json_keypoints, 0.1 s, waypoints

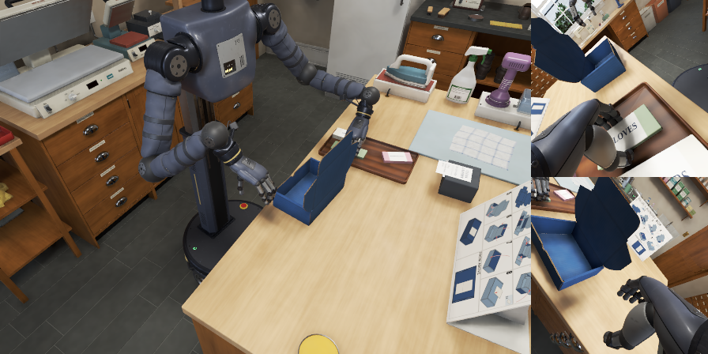R 434 -265 1053, 4 -7 -100, 90 43 0, 67, tips 15 6 125, 21 88 125, 4 89 125, -12 89 122, -28 91 109. L 466 285 900, 0 0 -100, -13 99 0, 51, tips 16 -13 124, 21 -79 125, 4 -79 125, -13 -79 122, -28 -90 109. Base. Camera 931 -814 1799, -47 57 -68, 78 63 -1
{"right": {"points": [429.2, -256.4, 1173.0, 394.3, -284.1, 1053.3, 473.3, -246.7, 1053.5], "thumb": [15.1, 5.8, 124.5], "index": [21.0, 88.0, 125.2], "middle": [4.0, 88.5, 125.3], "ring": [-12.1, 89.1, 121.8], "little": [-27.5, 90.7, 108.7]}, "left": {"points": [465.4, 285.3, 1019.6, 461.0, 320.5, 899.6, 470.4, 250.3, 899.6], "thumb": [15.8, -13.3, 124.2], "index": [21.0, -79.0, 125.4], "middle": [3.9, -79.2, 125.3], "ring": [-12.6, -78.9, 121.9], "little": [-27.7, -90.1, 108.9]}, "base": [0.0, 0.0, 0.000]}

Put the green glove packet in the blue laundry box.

{"right": {"points": [429.2, -255.3, 1172.7, 394.0, -283.9, 1053.3, 473.3, -247.1, 1053.1], "thumb": [15.0, 5.9, 124.5], "index": [21.1, 87.6, 125.2], "middle": [4.0, 88.0, 125.3], "ring": [-12.2, 90.5, 121.8], "little": [-27.4, 90.1, 109.3]}, "left": {"points": [465.5, 283.9, 1043.5, 461.9, 312.7, 923.6, 469.4, 256.5, 923.3], "thumb": [16.2, -26.6, 122.5], "index": [20.9, -68.9, 124.4], "middle": [4.0, -75.1, 124.8], "ring": [-12.5, -76.9, 121.7], "little": [-27.7, -90.3, 109.0]}}
